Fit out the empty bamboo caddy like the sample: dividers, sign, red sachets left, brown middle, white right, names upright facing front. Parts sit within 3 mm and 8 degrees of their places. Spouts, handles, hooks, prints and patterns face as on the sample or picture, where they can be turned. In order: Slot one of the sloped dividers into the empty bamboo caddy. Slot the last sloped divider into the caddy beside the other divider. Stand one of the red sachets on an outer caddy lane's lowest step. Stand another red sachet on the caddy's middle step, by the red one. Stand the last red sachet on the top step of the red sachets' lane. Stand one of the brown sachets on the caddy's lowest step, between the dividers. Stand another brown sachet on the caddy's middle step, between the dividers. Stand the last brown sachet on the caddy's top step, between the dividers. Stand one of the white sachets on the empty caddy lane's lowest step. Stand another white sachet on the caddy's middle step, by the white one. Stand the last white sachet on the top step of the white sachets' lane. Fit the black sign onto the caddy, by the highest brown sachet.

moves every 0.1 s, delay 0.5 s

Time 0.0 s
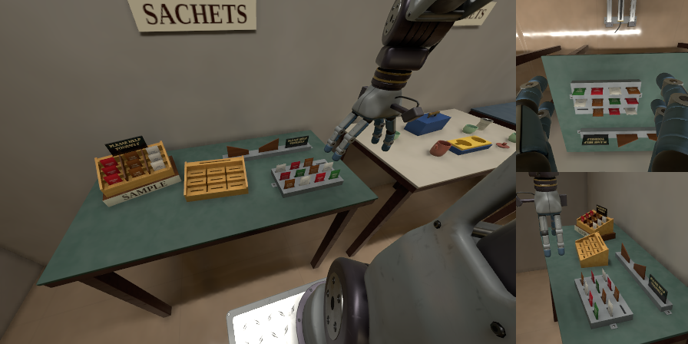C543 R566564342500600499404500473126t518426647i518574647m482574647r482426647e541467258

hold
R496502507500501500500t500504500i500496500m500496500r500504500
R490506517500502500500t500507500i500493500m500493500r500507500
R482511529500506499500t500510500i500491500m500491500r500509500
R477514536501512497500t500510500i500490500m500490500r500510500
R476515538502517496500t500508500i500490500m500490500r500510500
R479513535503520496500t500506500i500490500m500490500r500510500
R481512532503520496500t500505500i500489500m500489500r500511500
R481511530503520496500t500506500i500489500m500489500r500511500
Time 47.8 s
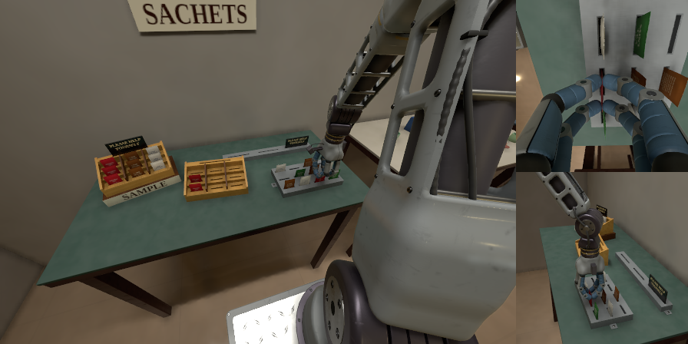C543 R563612371500600499474501596000t519494646i518508646m482507647r482493646e551479307

R447481500
R442491501500501500500
R441496500500501501500
R441500500500502501500
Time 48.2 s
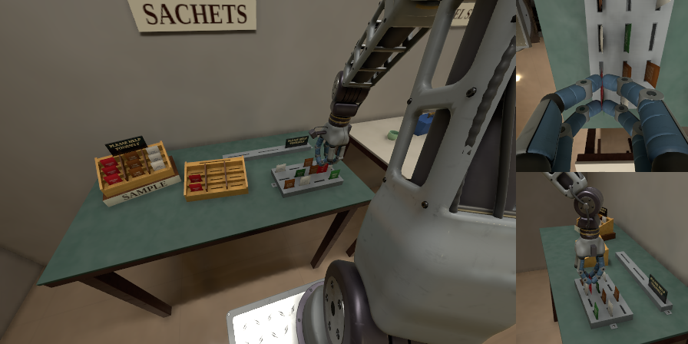C543 R557593371500600499474501597000t519494646i518507646m482506647r482493646e547474296

R441500500
R441500501500502501500
R441500501
R441500500500501501500
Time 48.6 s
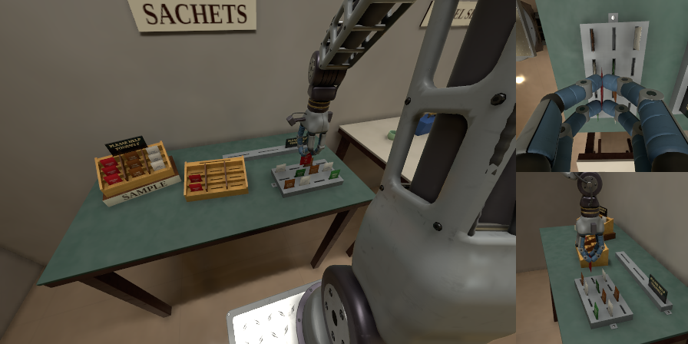C543 R538587371501600499475501597000t519494646i518507646m482506647r482493646e539473293

R440500500500501500500
R441500500500502500500
R441500501
R441500500500502501500
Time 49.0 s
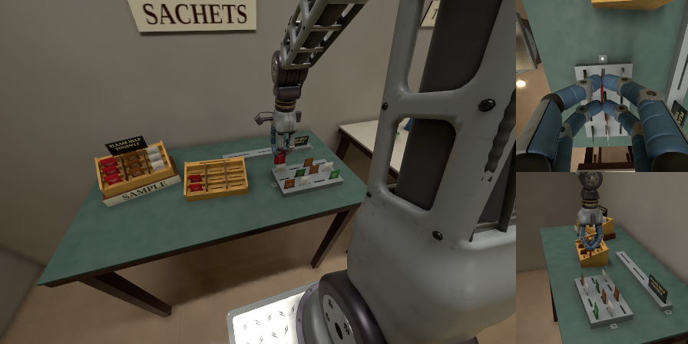C543 R515587372500600499478501597000t519494646i518507646m482506647r482493646e532474295

R441501500
R441501500
R441502500500501501500
R441503500
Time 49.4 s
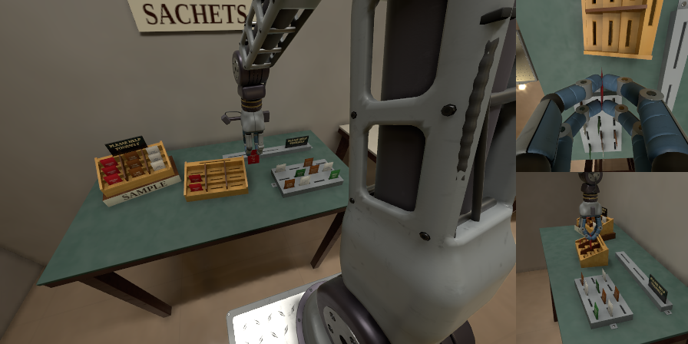C543 R488587372501600499480501598000t519494646i518507646m482506647r482493646e522477299

R443503501500502500500
R450503501
R460502500
R474502500
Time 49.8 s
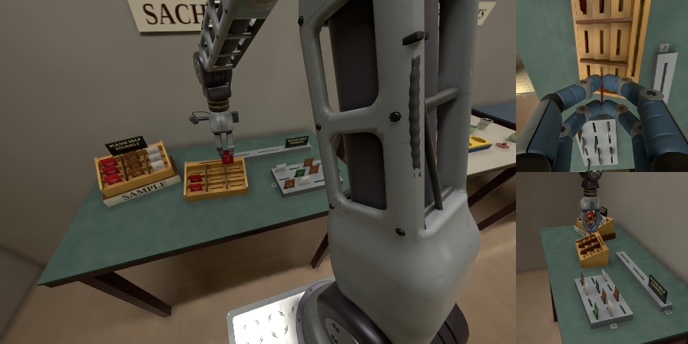C543 R468588372501600499481501598000t519494646i518507646m482506647r482493646e511482303

R486501500
R495501500
hold
R500500500
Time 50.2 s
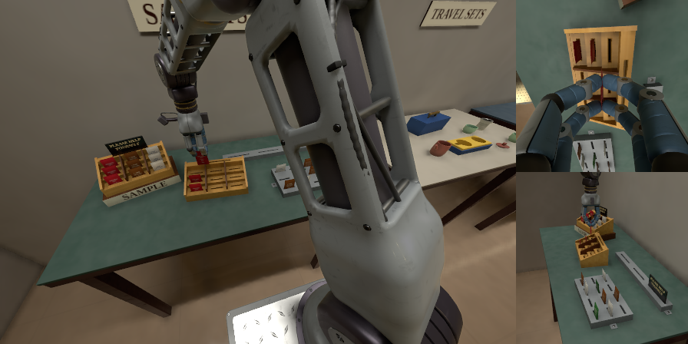C543 R445589373501600499483501599000t519494646i518507646m482506647r482493646e500488307

hold
hold
hold
R499511504501499501500
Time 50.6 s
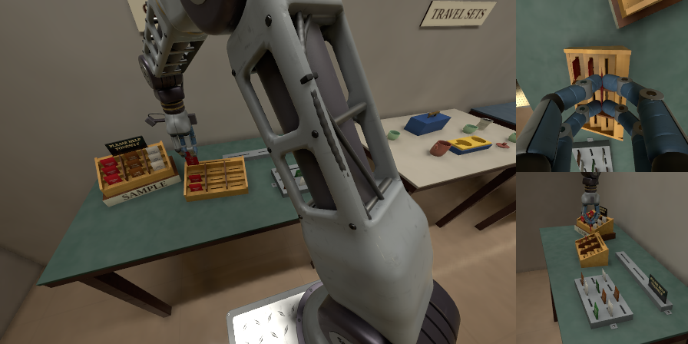C543 R441589372501600499483501599000t519494646i518507646m482506647r482493646e498490308

R499523506502499501500
R499531506
R500529503
R500526501
R500524500
R500518500
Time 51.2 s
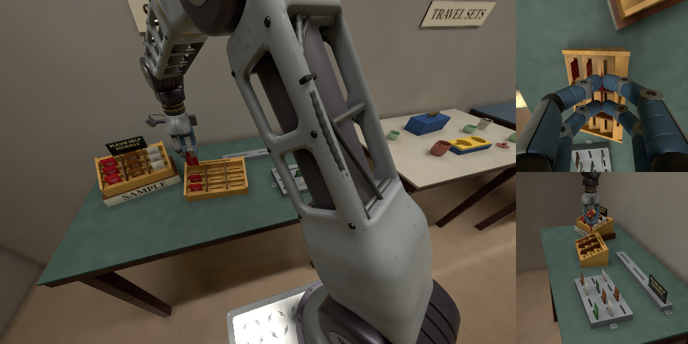C543 R440593374500600501482499598000t519494646i518507646m482506647r482493646e497491309

R500511500
R500504500
hold
hold
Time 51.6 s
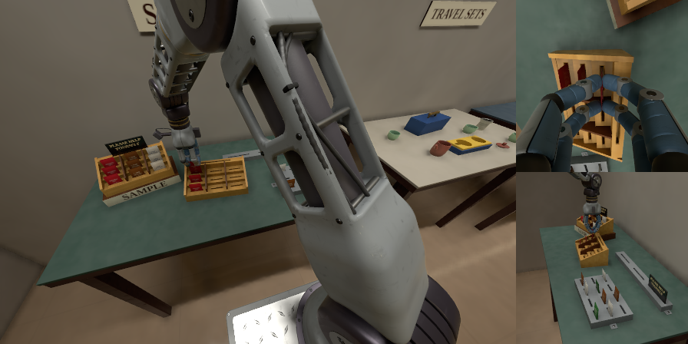C543 R440604375500600501482499598000t519494646i518507646m482506647r482493646e494494312

R500501500t500504498i500493497m500493497r500508497
Rt500501499i500498499m500497499r500503499
Rt500499500i500501500m500501500r500499500
hold
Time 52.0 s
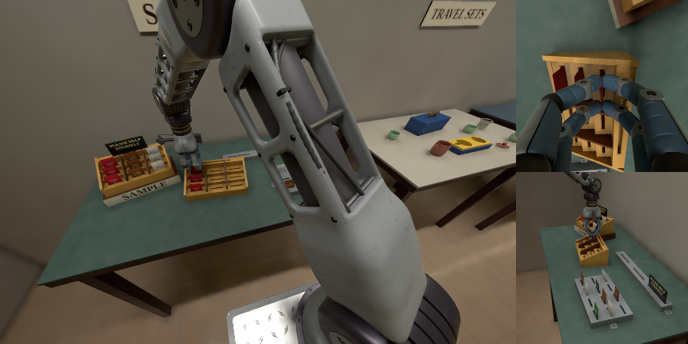C543 R440607375500600501482499598000t519494646i518507646m482506647r482493646e494495313

R500500500i500501500m500501500r500499500
Rt500499500i500501500
Rt500497500i500503500m500503500r500497500
R500498500t500493500i500506500m500507500r500494500
R500488500t500493500i500506500r500494500
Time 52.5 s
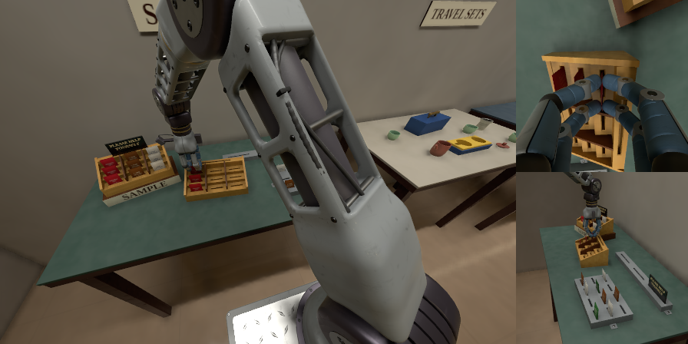C543 R440607375500600501482499598001t519492646i518509647m482508647r482491647e494496313

R501477500m500505500
R503470500
R509470501500502500500r500499500
R524476502500507500500
